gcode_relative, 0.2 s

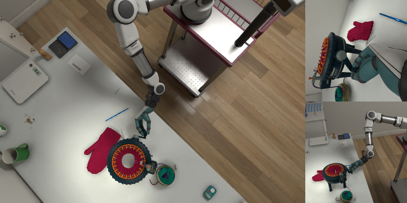R 946 173 93, 53 85 -5, 72 -48 -50, 14, tips 15 34 124, 21 63 125, 4 63 125, -12 58 122. Camera 937 217 1047, -13 -13 -98, -70 71 0

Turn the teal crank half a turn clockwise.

G91 G1 X-3.4 Y5.9 Z11.7 A12.8 B7.3 C0.9 S0.0
